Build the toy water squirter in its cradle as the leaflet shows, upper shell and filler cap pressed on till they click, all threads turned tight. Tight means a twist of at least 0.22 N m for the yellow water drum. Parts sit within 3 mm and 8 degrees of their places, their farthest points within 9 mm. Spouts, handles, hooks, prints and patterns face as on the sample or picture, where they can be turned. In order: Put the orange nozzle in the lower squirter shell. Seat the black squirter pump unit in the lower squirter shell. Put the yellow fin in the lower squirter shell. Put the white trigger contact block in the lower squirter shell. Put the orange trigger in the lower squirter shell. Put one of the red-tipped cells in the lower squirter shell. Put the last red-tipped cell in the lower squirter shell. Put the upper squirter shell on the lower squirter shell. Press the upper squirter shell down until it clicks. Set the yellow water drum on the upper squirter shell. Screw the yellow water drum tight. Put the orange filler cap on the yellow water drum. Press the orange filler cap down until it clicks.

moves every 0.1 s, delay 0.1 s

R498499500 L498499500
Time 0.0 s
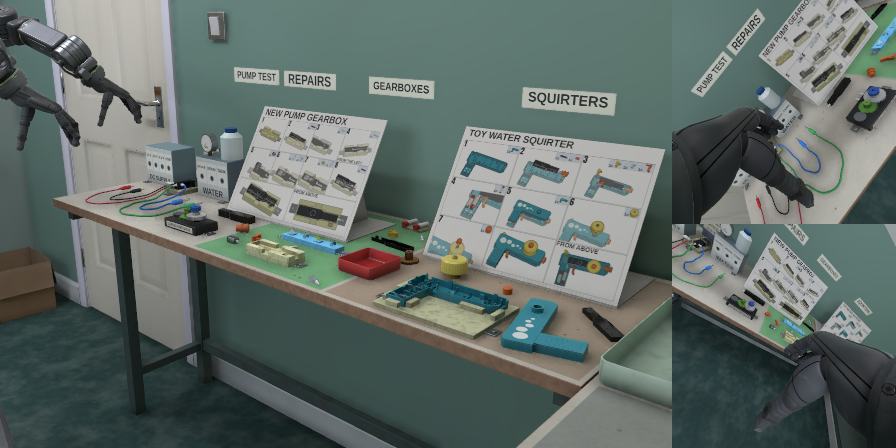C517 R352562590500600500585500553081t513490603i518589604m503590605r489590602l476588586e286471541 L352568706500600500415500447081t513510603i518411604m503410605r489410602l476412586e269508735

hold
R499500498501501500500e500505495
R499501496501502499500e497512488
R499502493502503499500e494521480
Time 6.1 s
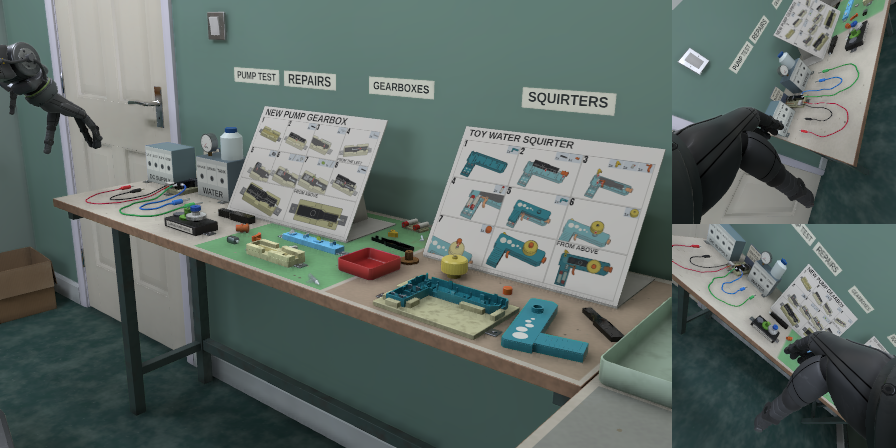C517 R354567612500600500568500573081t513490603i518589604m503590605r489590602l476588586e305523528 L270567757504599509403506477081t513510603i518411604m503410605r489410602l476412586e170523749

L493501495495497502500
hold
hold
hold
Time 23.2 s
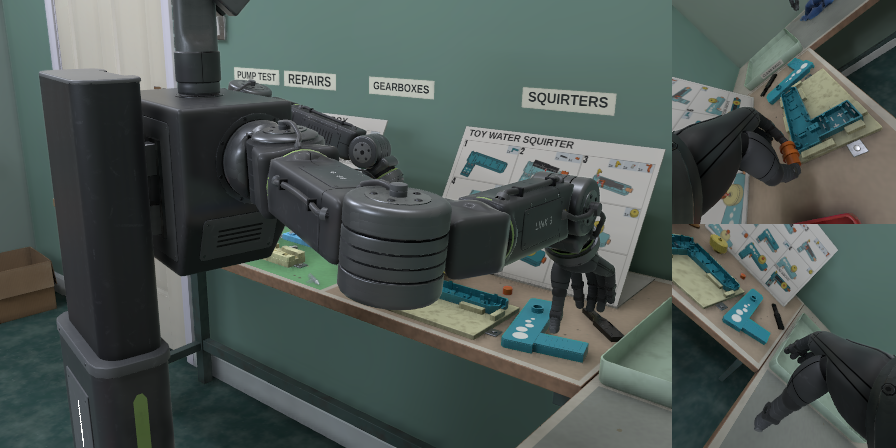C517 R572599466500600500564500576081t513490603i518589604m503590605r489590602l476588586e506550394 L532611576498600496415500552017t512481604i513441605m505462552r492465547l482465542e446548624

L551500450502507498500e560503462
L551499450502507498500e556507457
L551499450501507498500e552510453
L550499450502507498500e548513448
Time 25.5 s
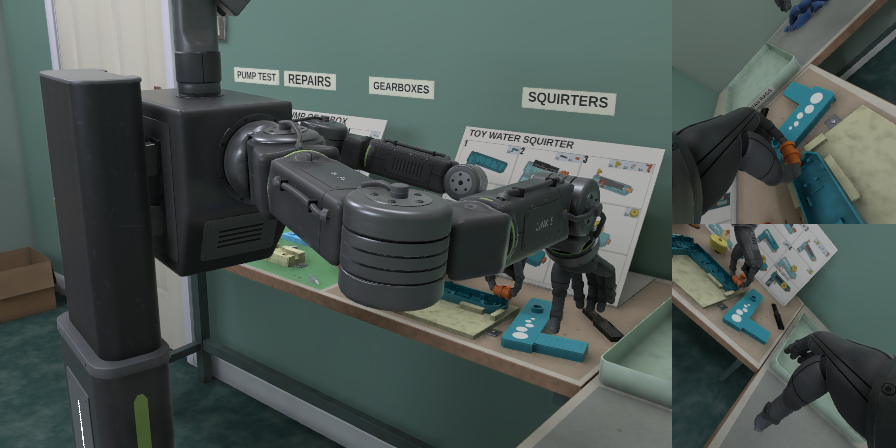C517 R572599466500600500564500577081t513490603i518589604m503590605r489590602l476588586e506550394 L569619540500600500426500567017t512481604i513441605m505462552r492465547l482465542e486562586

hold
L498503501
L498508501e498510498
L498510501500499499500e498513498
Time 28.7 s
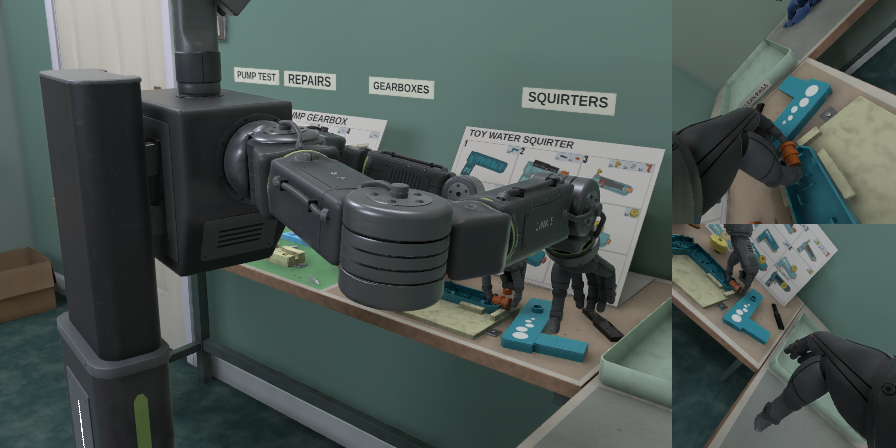C517 R572599466500600500564500577081t513490603i518589604m503590605r489590602l476588586e506550394 L569623540501600500425500566023t512485604i513436605m505464562r492466555l482467549e485566587

L499474500
L499476500
L498481500
L498487500
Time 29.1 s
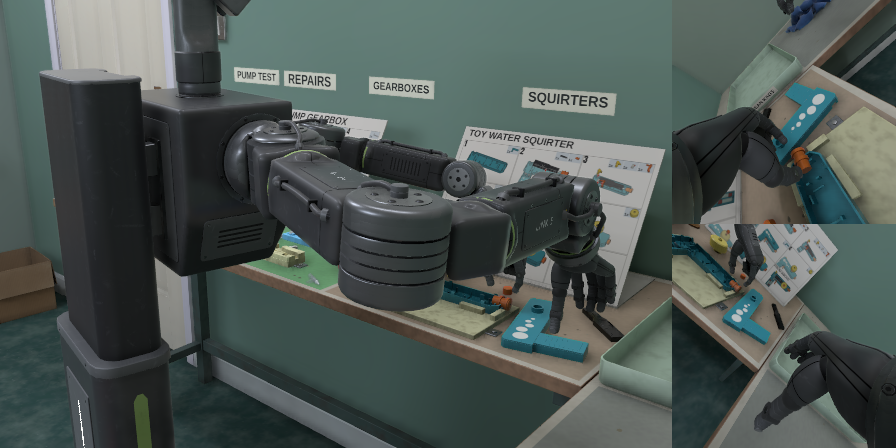C517 R572599466500600500564500577081t513490603i518589604m503590605r489590602l476588586e506550394 L569616540501600500425500566023t512485604i513436605m505464562r492467555l482467550e485563588

hold
L499496501
hold
hold
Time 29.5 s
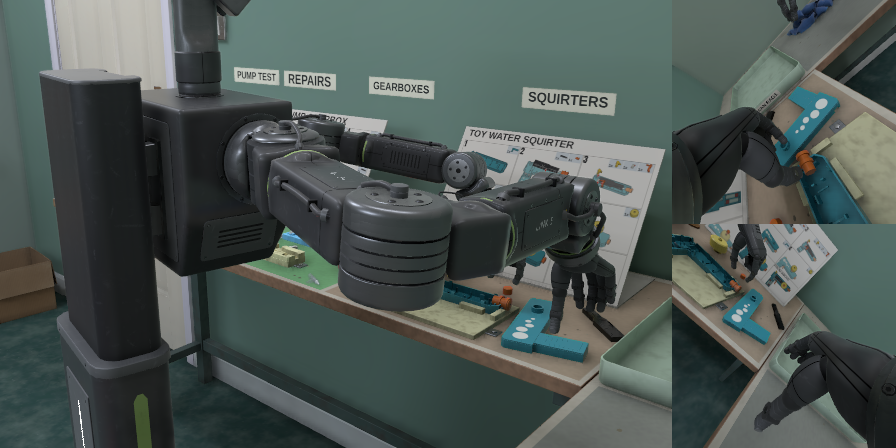C517 R572599466500600500564500577081t513490603i518589604m503590605r489590602l476588586e506550394 L569613540501600500425500566023t512485604i513436605m505464562r492467555l482467550e485561588

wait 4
Lt500501500i500498500
Lt500506501i501492501m499499510
Lt500515501i504483501m499488529
Lt500521499i505479499m499463540
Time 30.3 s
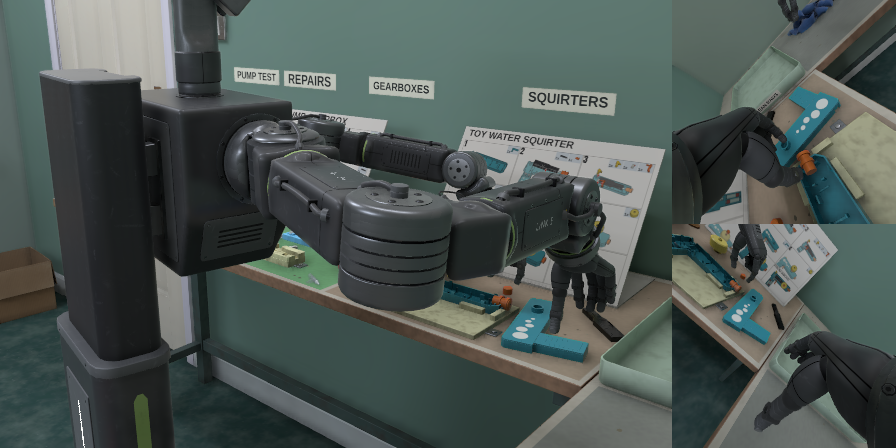C517 R572599466500600500564500577081t513490603i518589604m503590605r489590602l476588586e506550394 L569613541501600500425500566028t512488605i513431606m505464568r492467555l482467550e485561588

Lt500520498i505485498m500451532
Li504490498m501461516
Lm501476502
hold
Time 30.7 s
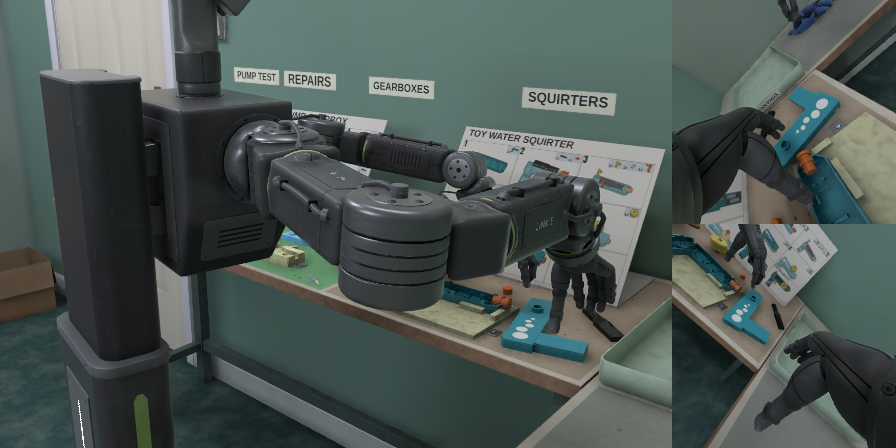C517 R572599466500600500564500577081t513490603i518589604m503590605r489590602l476588586e506550394 L569613541501600500425500566081t512510603i519412604m505417606r492467555l482467550e485561588

hold
L495495503500499500500t500498501i500506501m500502500
L490492509500498500500t500492501i500511501m500509500
L480492520500494500500t500489501i500514501m500512500e485491527
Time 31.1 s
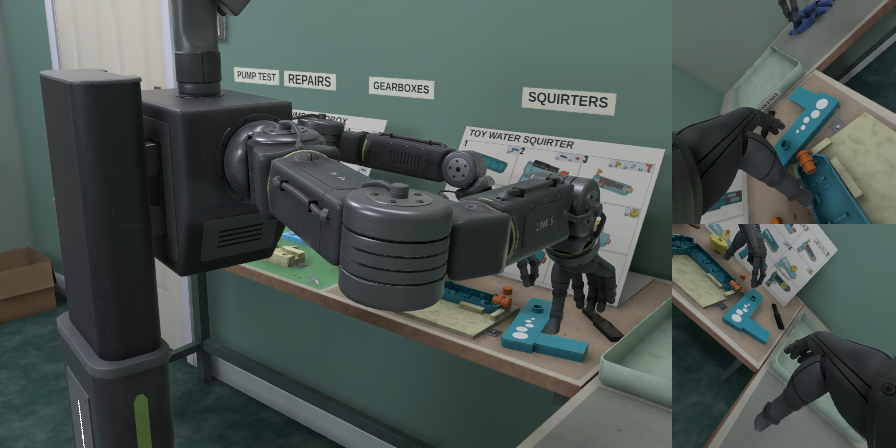C517 R573599466500600500564500577081t513490603i518589604m503590605r489590602l476588586e506550394 L568612541501600500425500566081t512510603i520414605m505412605r492467555l482467550e485561589

L471495532499491500500t500488501i500512500m500512500e475490539
L461498542499488500500i500512500m500512500e466489547
L455499549500486500500i500510500m500512500
L451500551500485501500t500497498i500505500m500507500
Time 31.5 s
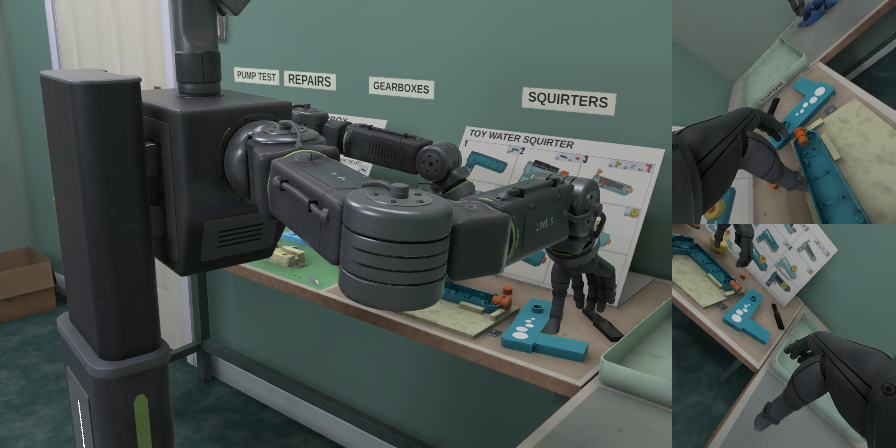C517 R572599466500600500564500577081t513490603i518589604m503590605r489590602l476588586e506550394 L558611553501600500418501557055t512496606i520430605m505427605r492467555l482467550e477558601

L451499552500485501500t500493499i500503500m500505500
L451500553500485501500t500490500m500503500
L451500553500485501500t501491500i500507499m500507499r500499499l500500499e445494533
L450500553500484501500t500499500i500501500m500501500r499500500l499500500e442493529
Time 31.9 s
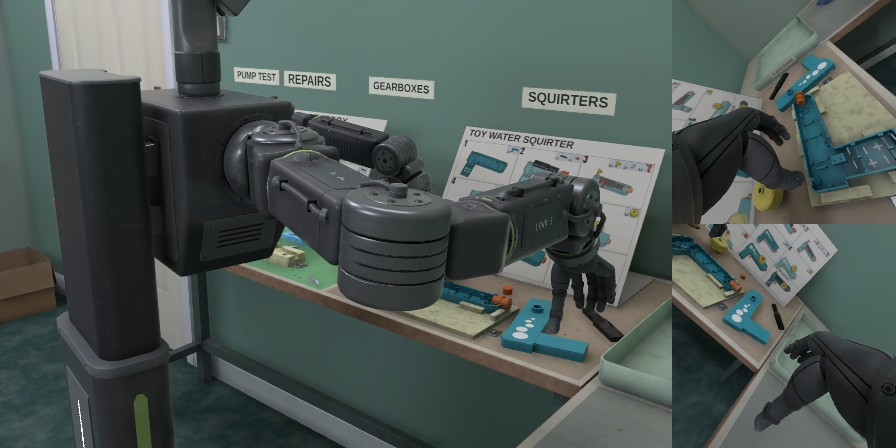C517 R572599466500600500564500577081t513490603i518589604m503590605r489590602l476588586e506550394 L541611571501600500409501541042t512489605i520434605m505434605r492467555l482467550e459556617

L450500553500484501500t500496500i500502500m500502500l499500500
L450500553500484501500t500499500i500497500m500498500r500500501l500500501
L451500554500485501500t500499500l501500500
L451500554500485501500
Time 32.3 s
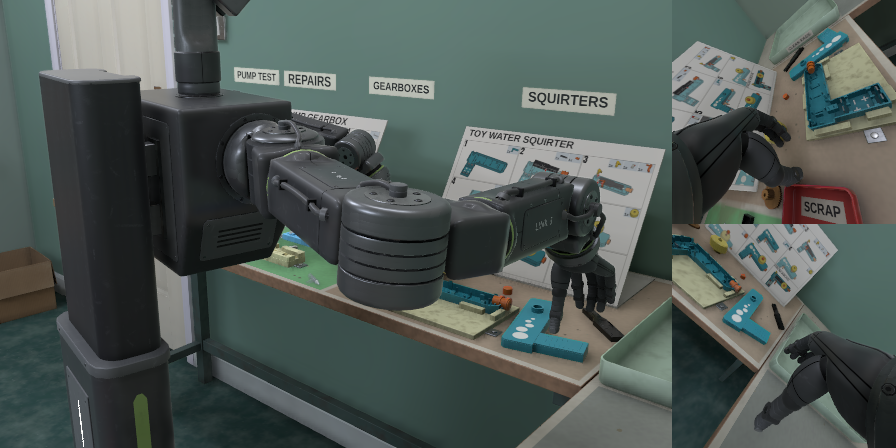C517 R572599466500600500564500577081t513490603i518589604m503590605r489590602l476588586e506550394 L524611590501600500403501522037t513486605i520436605m505436605r492466555l482467550e437554627

L451500554500485501500
L451500553500484501500e441495501
L451500553500484501500e443494497
L451500553500485500500e444495493
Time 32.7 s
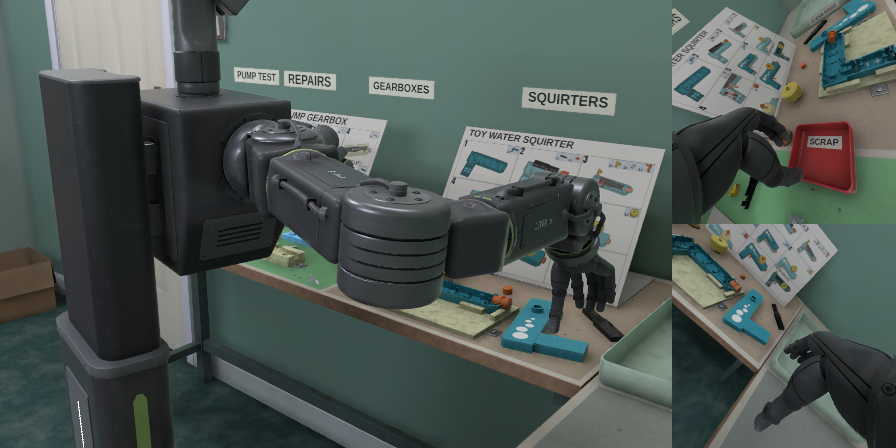C517 R572598466500600500564500577081t513490603i518589604m503590605r489590602l476588586e506550394 L507611609500600500400500504039t513486605i520435605m505435605r492466556l482467550e415553629

L451500553500485500500e446497490
L451499553501485500500e451496488
L451499552500484501500
L452499552500484501500
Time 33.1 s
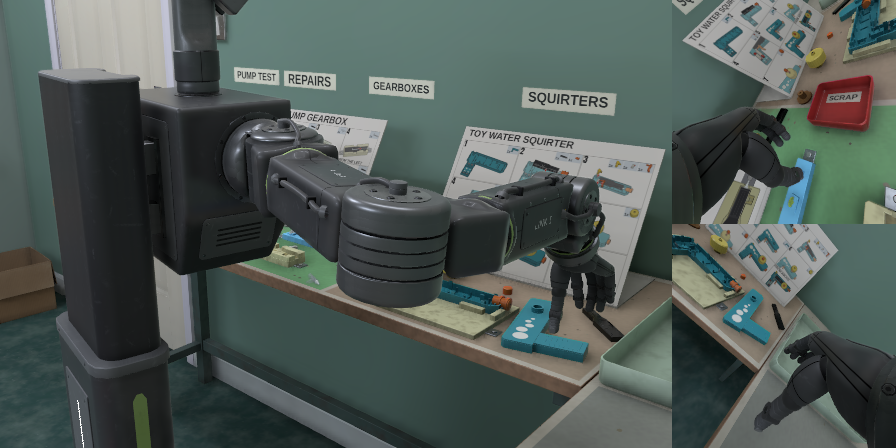C517 R572598466500600500564500577081t513490603i518589604m503590605r489590602l476588586e506550394 L490611627501600500401501485039t513486605i520435605m505435605r492466556l482467550e396552626

L452500552500484501500
L452500552501485501500
L452500552501485500500
L451499552501485500500
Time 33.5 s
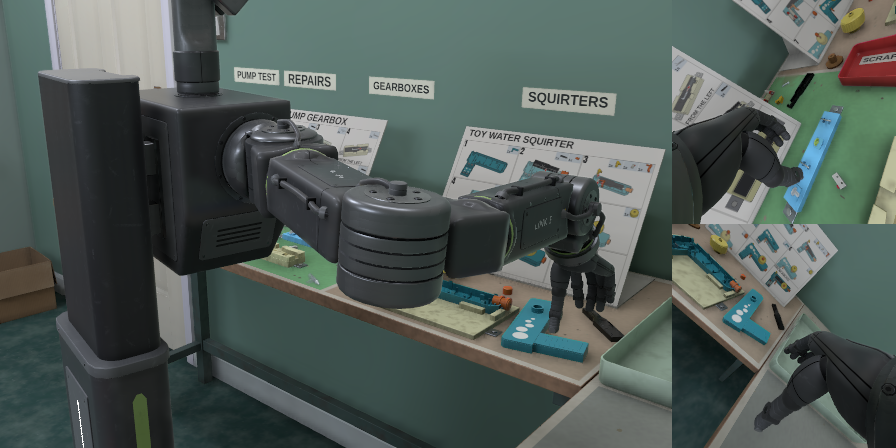C517 R572598466500600500564500577081t513490603i518589604m503590605r489590602l476588586e506550394 L474611646500600500406500466039t513486605i520435605m505435605r492466556l482467550e382550621

L451500552500484500500
L452499552500484501500
L452499552500484501500
L452499552501485501500
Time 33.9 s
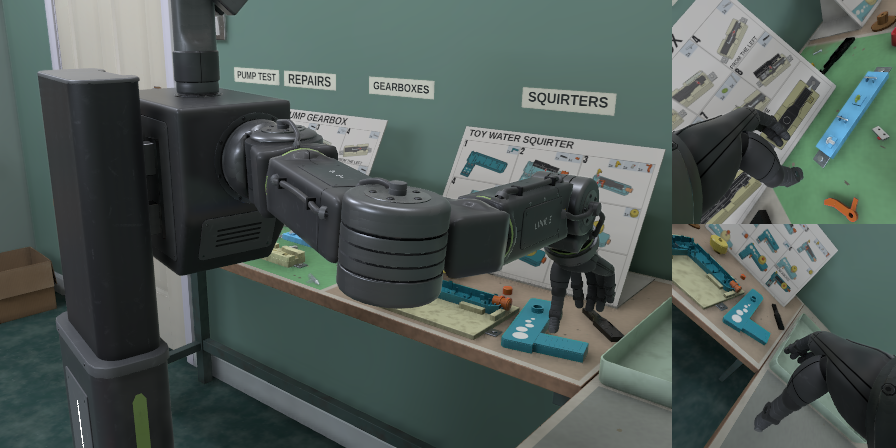C517 R572598466500600500564500577081t513490603i518589604m503590605r489590602l476588586e506550394 L455611667500600499415500447039t513486605i520435605m505435605r492466556l482467550e374549616

L451500552501485500500e497502497
L452499552501485500500e501503500
L454500550501485500500e505503503
L460503543501487500500e508502505
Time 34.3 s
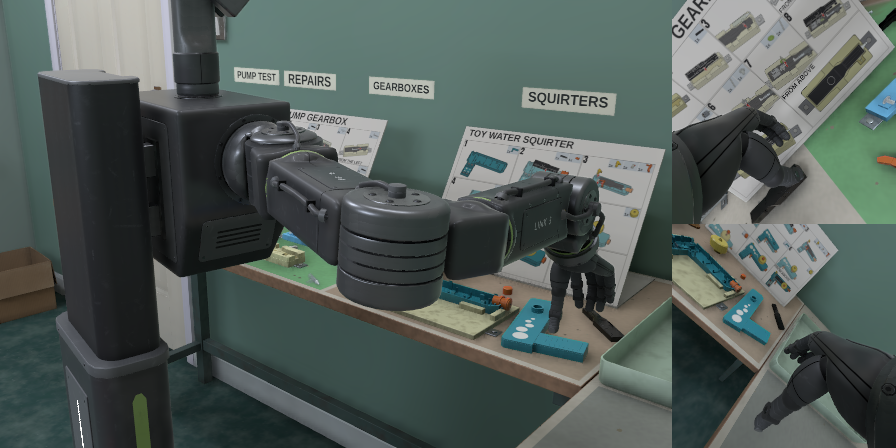C517 R572598466500600500564500577081t513490603i518589604m503590605r489590602l476588586e506550394 L440611683500600500425500434039t513486605i520435605m505435605r492466556l482467550e373549615

L469508534501489501500
L481512521501493501500
L490514510
L497512503
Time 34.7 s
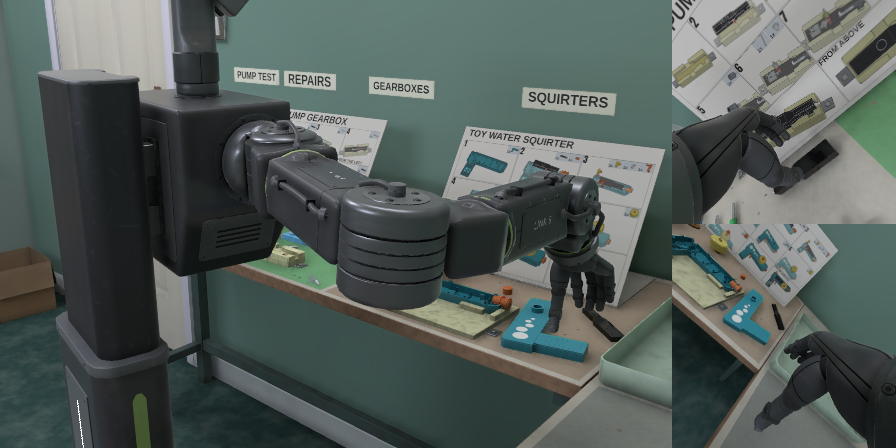C517 R572598466500600500564500577081t513490603i518589604m503590605r489590602l476588586e506550394 L429615695500600500433500425039t513486605i520435605m505435605r492466556l482467550e377550617

L499507500
L500503499
hold
hold
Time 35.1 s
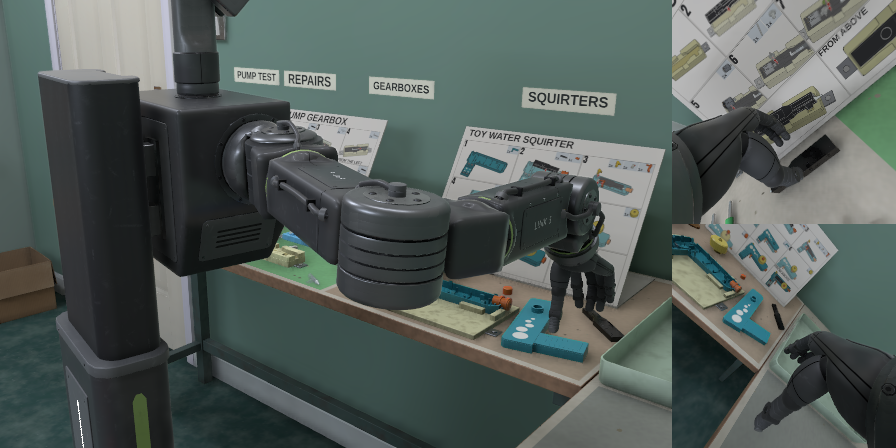C517 R572598466500600500564500577081t513490603i518589604m503590605r489590602l476588586e506550394 L429617695500600500434500425039t513486605i520435605m505435605r492466556l482467550e377551618

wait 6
L500499499
hold
hold
L499506499500500499500
L499514499
L499520499
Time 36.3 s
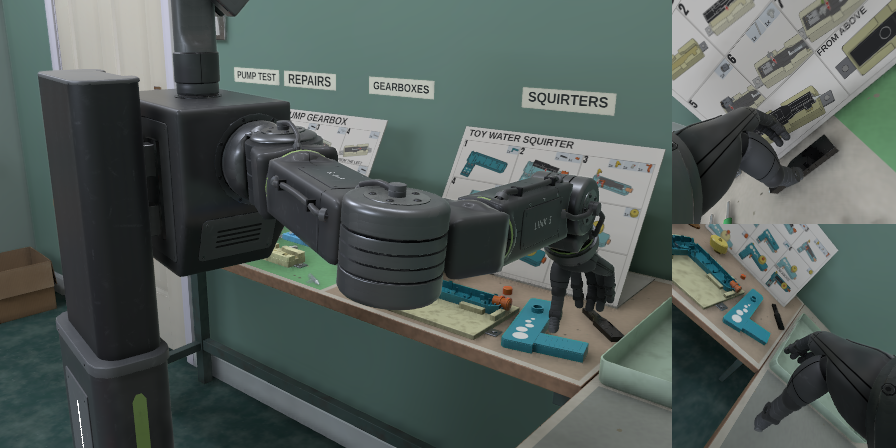C517 R572598466500600500564500577081t513490603i518589604m503590605r489590602l476588586e506550394 L429618695500600500434500425039t513486605i520435605m505435605r492466556l482467550e377551618

L500522499
L499519499
L499514499
L499508499
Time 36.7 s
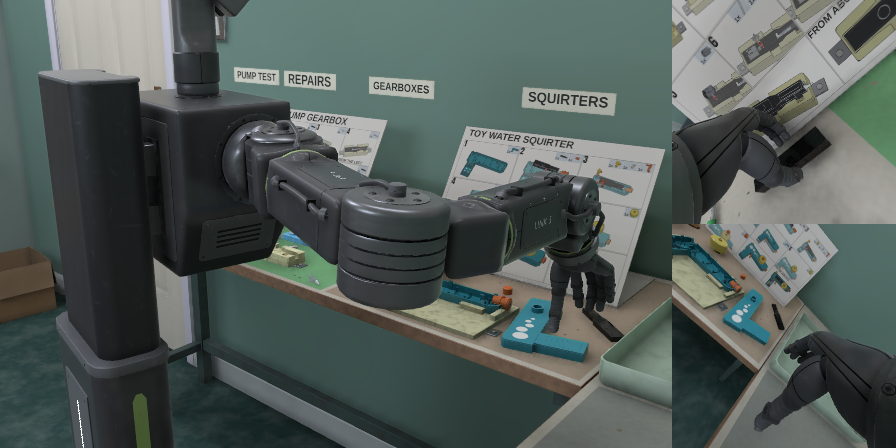C517 R572598466500600500564500577081t513490603i518589604m503590605r489590602l476588586e506550394 L429625695500600500434500425039t513486605i520435605m505435605r492466556l482467550e380552619

L499504499
hold
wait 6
Lt500494500i500505500m500505500
Lt500489500i500511500m500511500
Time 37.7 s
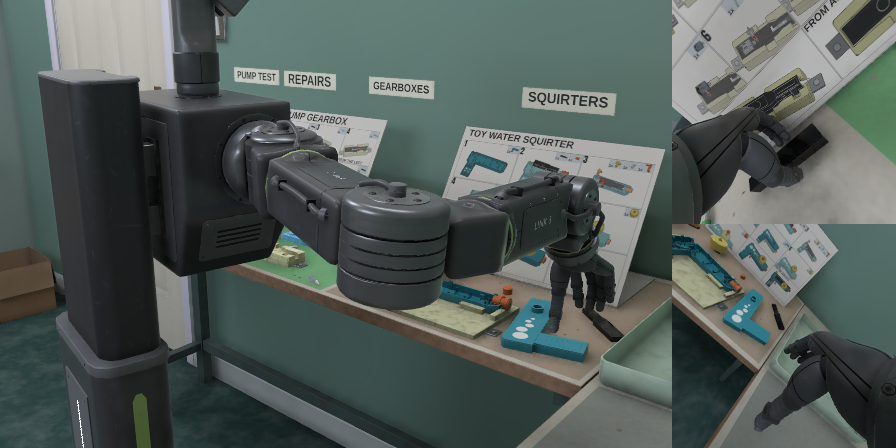C517 R572598466500600500564500577081t513490603i518589604m503590605r489590602l476588586e506550394 L429627695500600500434500425039t513486605i520435605m505435605r492466556l482467550e380552619

Lt500488500i500511500m500511500
Lt500490500i500511500m500510500
Lt501495498i500500499m500501499r500500499
Lt501486495i499503498m500504497r500500498l500500498
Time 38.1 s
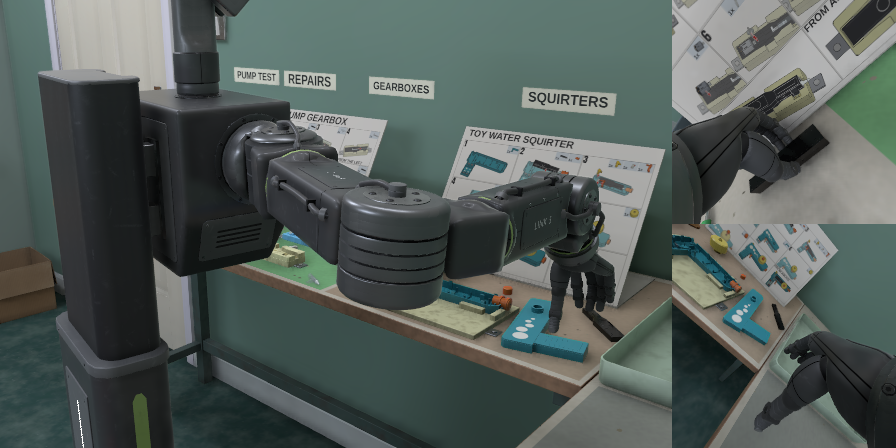C517 R572598466500600500564500577081t513490603i518589604m503590605r489590602l476588586e506550394 L429627695500600500434500425023t512479605i520444606m505444606r492466556l482467550e380552619

Lt502477491i499507497m500507495r500500497
Lt502479493m500509496
Li499511497m499511496r500500498l501500498
Lr500500498
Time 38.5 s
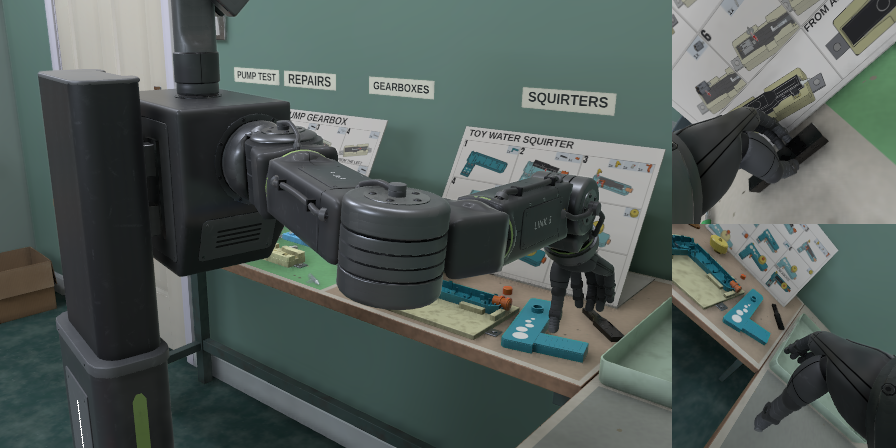C517 R572598466500600500564500577081t513490603i518589604m503590605r489590602l476588586e506550394 L429627695500600500434500425021t513476604i520443605m506443605r492466553l482467548e380552619

Lr500500498l501500498
Lr500500498l500500498
hold
Lr500500498l500500498
L500495499
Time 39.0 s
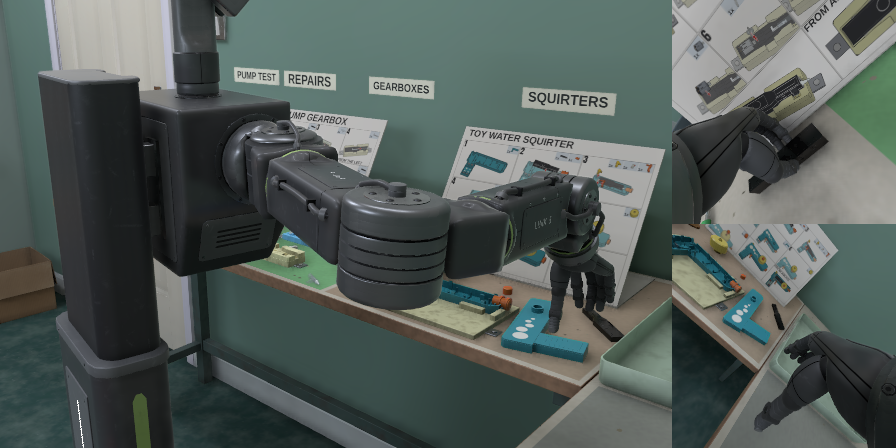C517 R572598466500600500564500577081t513490603i518589604m503590605r489590602l476588586e506550394 L429627695500600500434500425021t513476604i520443605m504443605r492466550l483467545e380552619

L500487499
L499478499r499499498l500499499
L499471499
L502467495
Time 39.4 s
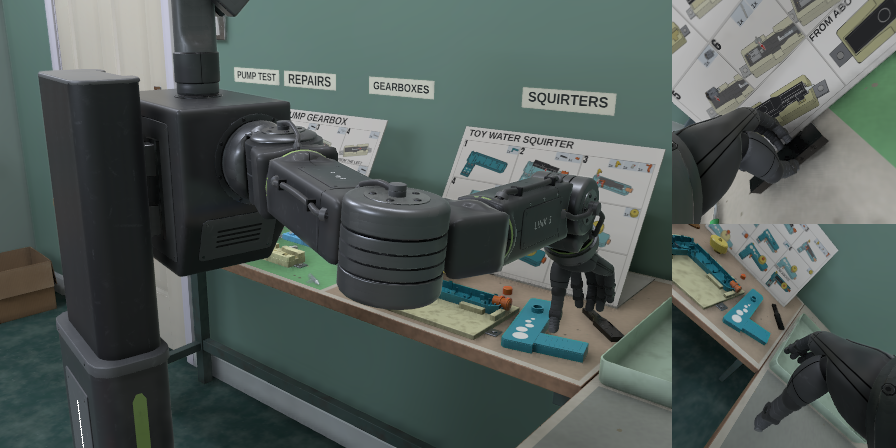C517 R572598466500600500564500577081t513490603i518589604m503590605r489590602l476588586e506550394 L429621695500600500434500425021t513476604i520443605m504443605r492466548l482466544e378551618

L506464488499501500500
L513468474499505500500t502480493i498512497r500499499l500499499
L521475458500509500500
L528482446500512500500
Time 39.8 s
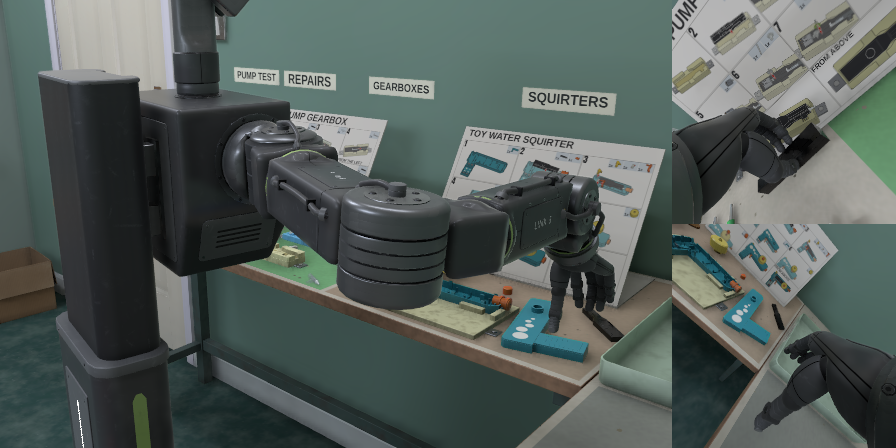C517 R572598466500600500564500577081t513490603i518589604m503590605r489590602l476588586e506550394 L434610687500600500430500429019t513476604i520443605m504445604r492465547l482465543e372549614

L532486439500513500500
L533488437500513500500t501482494m501512495r500499500
L533489436499513500500
L534489436499513500500
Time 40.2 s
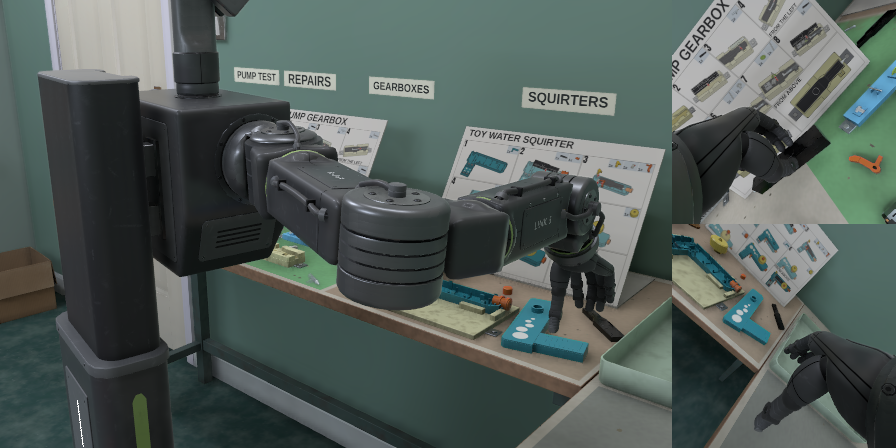C517 R572598466500600500564500577081t513490603i518589604m503590605r489590602l476588586e506550394 L443606669500600501421500438017t512474603i519446605m505444605r492465547l482465543e368547611

L534489436499513499500
L534489436499513499500
L533489436499513499500
L531490439499513500500
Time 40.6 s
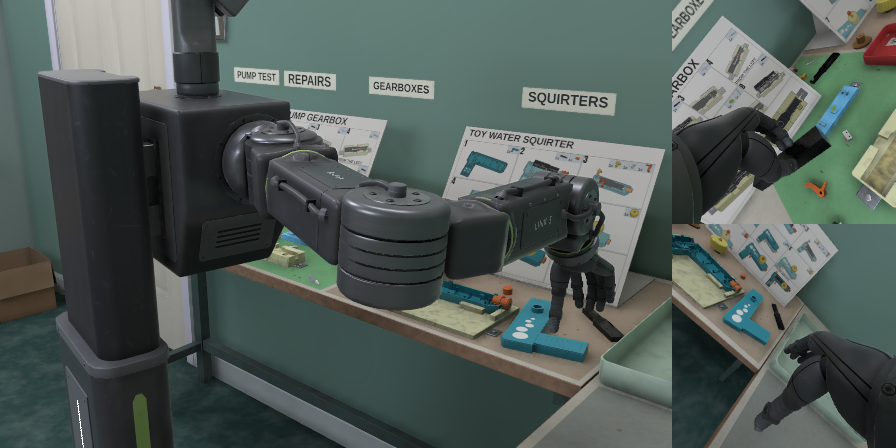C517 R572598466500600500564500577081t513490603i518589604m503590605r489590602l476588586e506550394 L455602647500600501413501451017t511474603i519446605m506443605r492464547l482465543e366546609

L528491445499512500500
L523493455499510500500
L517494466499507500500
L511496478t504482494m498514494
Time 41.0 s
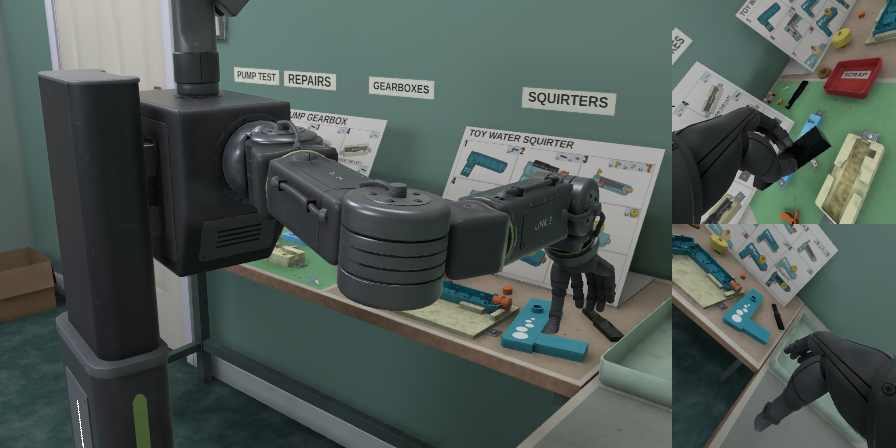C517 R572598466500600500564500577081t513490603i518589604m503590605r489590602l476588586e506550394 L465599629500600501407500463017t511474603i519446605m506443605r492464547l482465543e369546611

L505498489499502500500
hold
hold
hold
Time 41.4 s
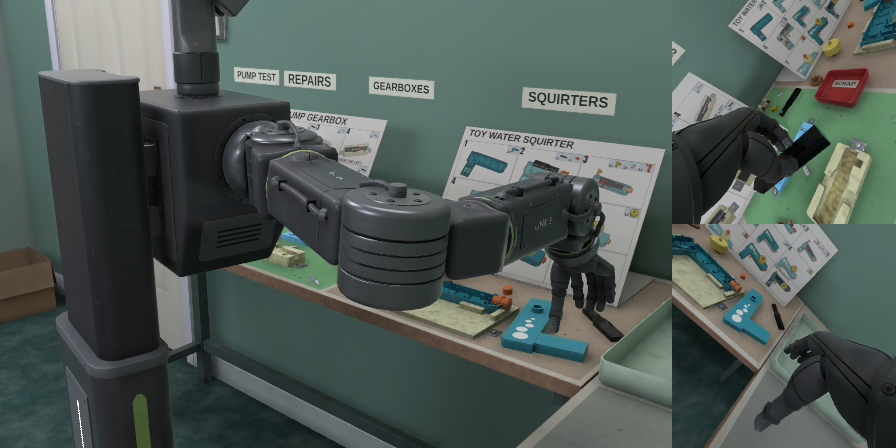C517 R572598466500600500564500577081t513490603i518589604m503590605r489590602l476588586e506550394 L467598625500600500406500466017t513474604i519446605m505444605r492464547l482465543e371547613

hold
hold
L499500500
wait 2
L499500500 B502499495
B507494481
B513488464
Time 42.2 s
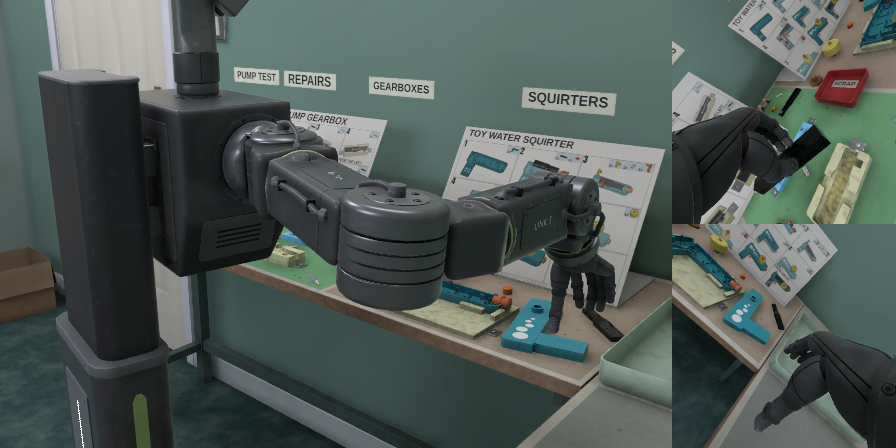C517 R572598465500600500565500576081t513490603i518589604m503590605r489590602l476588586e506550394 L468598625500600500406500466017t513474604i519446605m505444605r492464547l482465543e371547613

B518483450
B521481444
B520482448
B515486459
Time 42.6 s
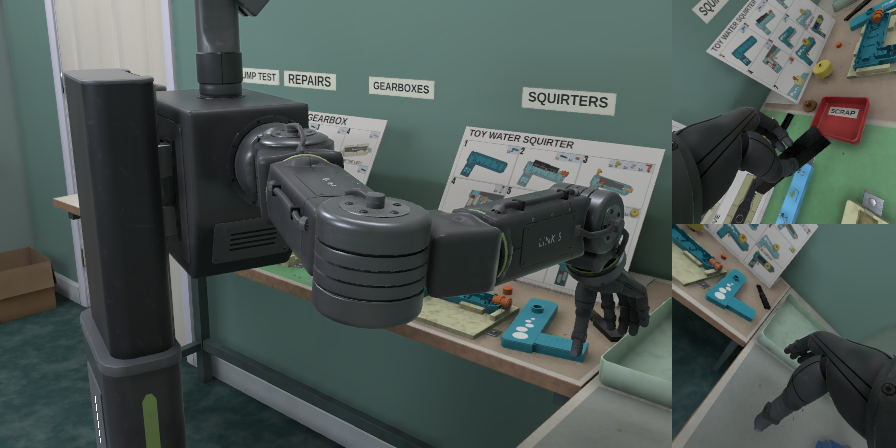C517 R576598445500600500575500567081t513490603i518589604m503590605r489590602l476588586e501550384 L494599618500600500402500479017t513474604i519446605m505444605r492464547l482465543e397547619

B508492477
Lt501482494
hold
hold
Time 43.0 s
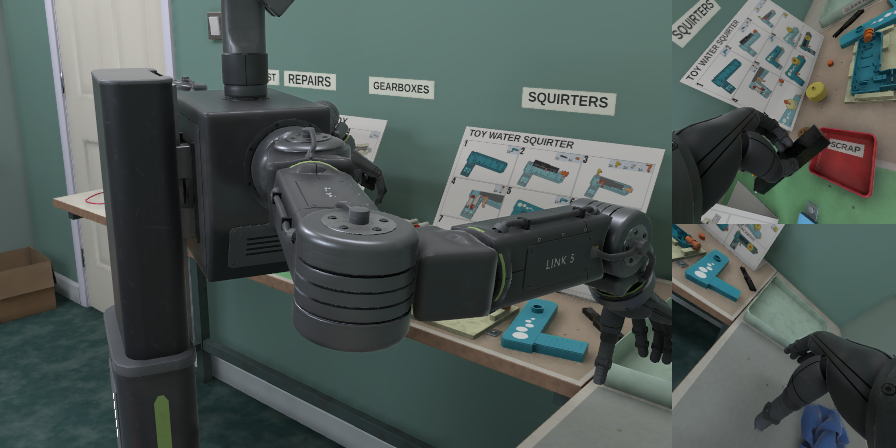C517 R577599432500600500580500560081t513490603i518589604m503590605r489590602l476588586e497550378 L510598611499600501401500487017t513474604i519446605m505444605r492464547l482465543e412546621

hold
hold
hold
hold
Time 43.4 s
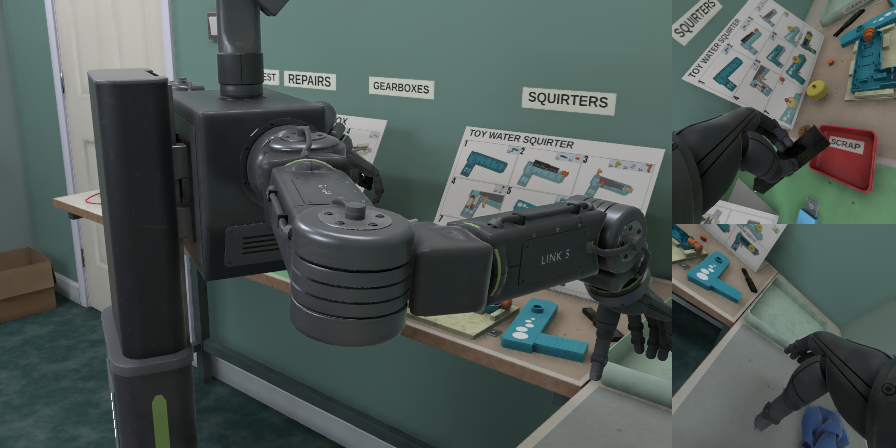C517 R577599433500600500580500561081t513490603i518589604m503590605r489590602l476588586e497550378 L509599612500600500401500487017t512474604i519446605m505444605r492464547l482465543e412547621

hold
hold
hold
L501500497500503500500
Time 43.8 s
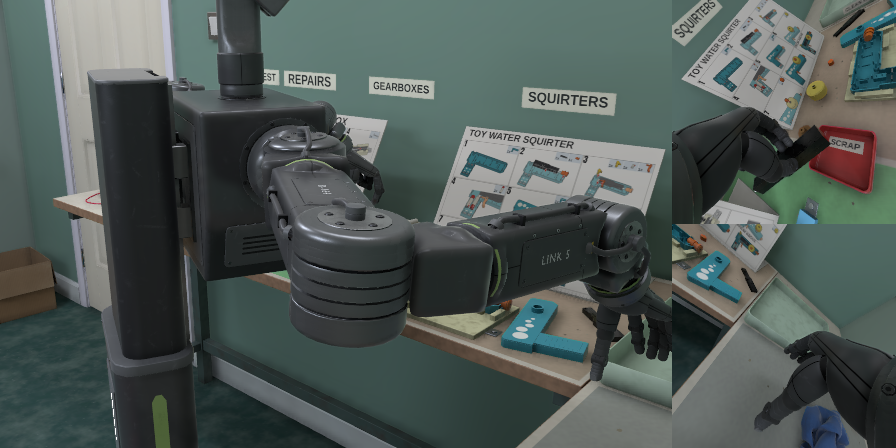C517 R577598433500600500580500561081t513490603i518589604m503590605r489590602l476588586e497550378 L509599612500600500401500487017t512474604i519446605m505444605r492464547l482465543e412547621

L503500494500507500500
L507502490500513500500
L509503487499518501500
L513504483499523501500
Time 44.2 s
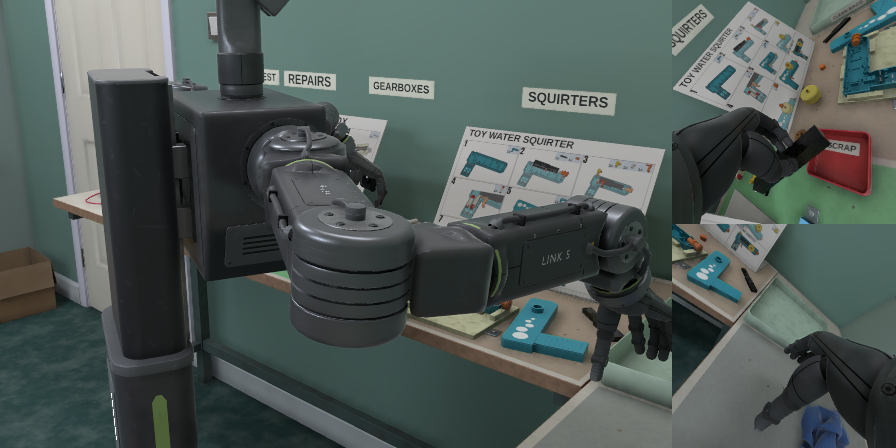C517 R577598433500600500580500561081t513490603i518589604m503590605r489590602l476588586e497550378 L511599609499600500400499497017t512474604i519446605m505444605r492464547l482465543e414547622

L515504479499527501500
L517505477499530501500
L518505475499531502500
L518505475498532502500
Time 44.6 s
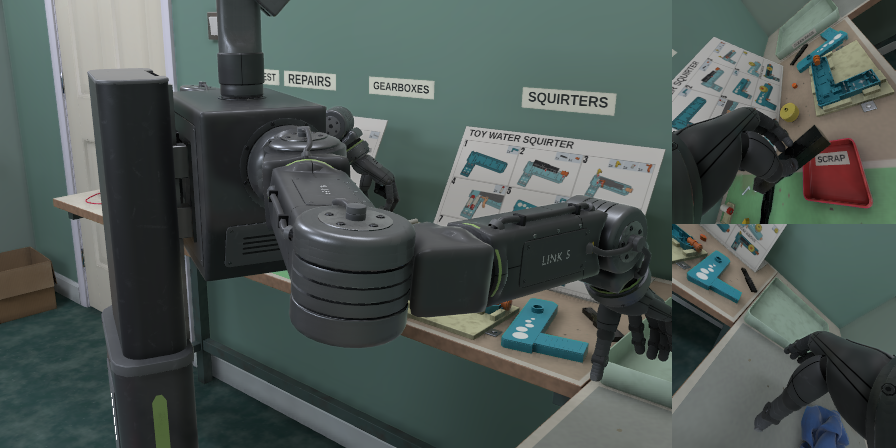C517 R577598433500600500580500561081t513490603i518589604m503590605r489590602l476588586e497550378 L516601602498600500405498530017t512474604i519446605m505444605r492464547l482465543e422549625

L518505475498533501500
L518505475498533501500
L518505475499533501500
L518505475499532501500t502483495m500514493
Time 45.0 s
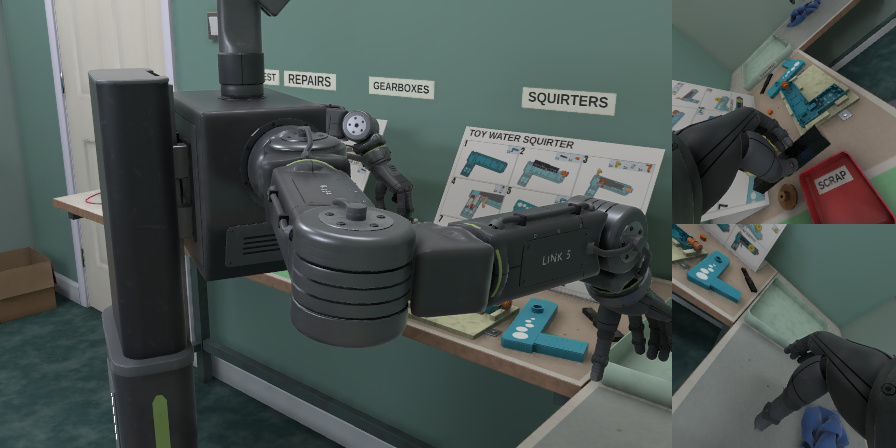C517 R577598433500600500580500561081t513490603i518589604m503590605r489590602l476588586e497550378 L523603593495600499424497565017t512474604i519446605m505444605r492464547l482465543e435553628

L518505475499532501500e548510499
L518505475499532501500e548507497
L518505475499533501500
L518505475499533501500
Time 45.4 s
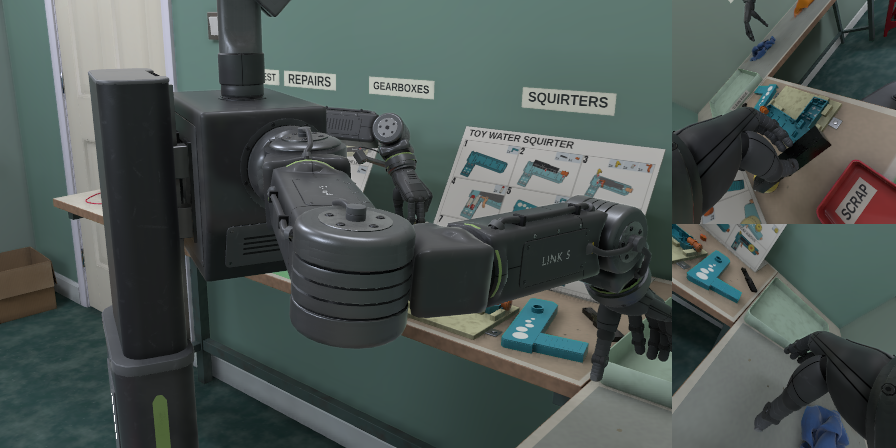C517 R577598433500600500580500561081t513490603i518589604m503590605r489590602l476588586e497550378 L530605584493600500456497590017t512475604i519447605m505444605r492464547l482465543e452557628

L518505475499532501500t502482494i500507498e552505487
L518505474499532501500e553498484
L517505475499532501500e552497481
L517505475499532501500e552492478
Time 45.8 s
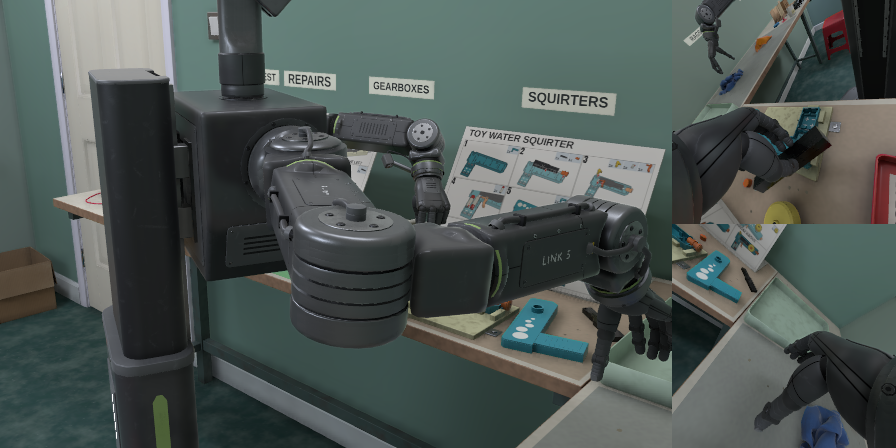C517 R577598433500600500580500561081t513490603i518589604m503590605r489590602l476588586e497550378 L537607575492600502494498600017t512475604i520447605m506444605r492464547l482465543e470559624

L518505474499532501500e555481473
L518505474499533502500e555468468
Re501500500 L517504476499532501500e555458461
L514504480499531501500e551454455
